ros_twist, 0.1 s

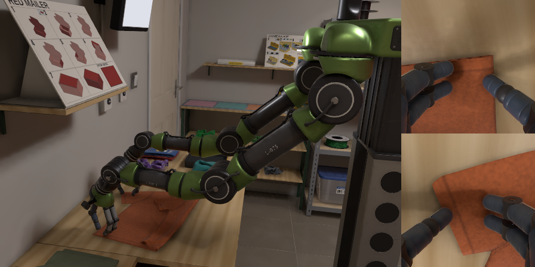R 767 -226 25, 0 0 -100, -99 -17 0, 31, tips 0 -25 146, 12 23 146, -12 23 147. L 746 75 25, 0 0 -100, 91 -41 0, 30, tips 0 24 146, 12 -23 147, -12 -23 147. Base. Camera 266 1129 678, 14 -95 -27, -99 -16 4

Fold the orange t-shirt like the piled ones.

right_twist: {linear: {x: -0.005, y: 0.001, z: -0.008}, angular: {x: 0.00, y: 0.00, z: 0.00}}
right_gripper: {position: 0.030}
right_thumb: {thumb_x: 0.000, thumb_y: 0.000, thumb_z: 0.000}
right_index: {index_x: 0.000, index_y: 0.000, index_z: 0.000}
right_middle: {middle_x: 0.000, middle_y: 0.000, middle_z: 0.000}
left_twist: {linear: {x: -0.001, y: -0.009, z: -0.012}, angular: {x: 0.00, y: 0.00, z: 0.00}}
left_gripper: {position: 0.030}
left_thumb: {thumb_x: 0.000, thumb_y: 0.000, thumb_z: 0.000}
left_index: {index_x: 0.000, index_y: 0.000, index_z: 0.000}
left_middle: {middle_x: 0.000, middle_y: 0.000, middle_z: 0.000}
cmd_vel: {linear: {x: 0.000, y: 0.000}, angular: {z: 0.00}}
